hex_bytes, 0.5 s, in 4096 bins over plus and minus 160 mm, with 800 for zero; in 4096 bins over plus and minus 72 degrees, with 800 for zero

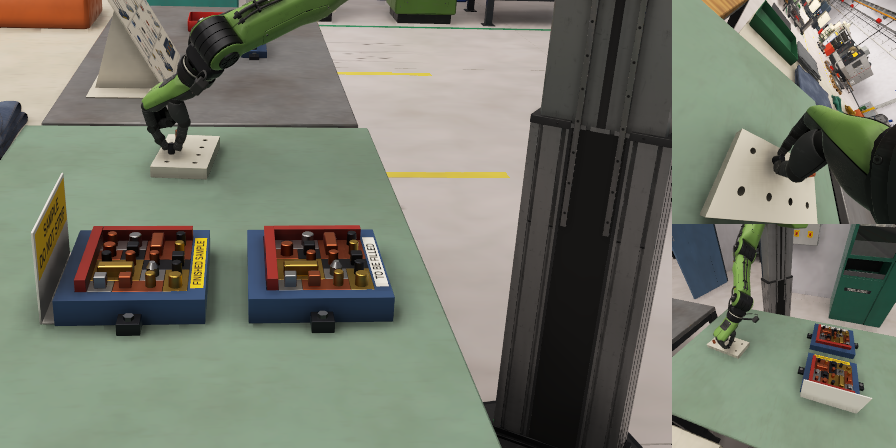R -271 518 1551, 7 97 24, -96 0 26, 1, tips 15 34 124, 17 56 125, 6 44 63, -10 42 56. Base. Camera 558, 1 39 92, 100 -4 0

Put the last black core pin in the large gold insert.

8FC75A5278257DD848FFF800800800800800800800800800800800800800800800
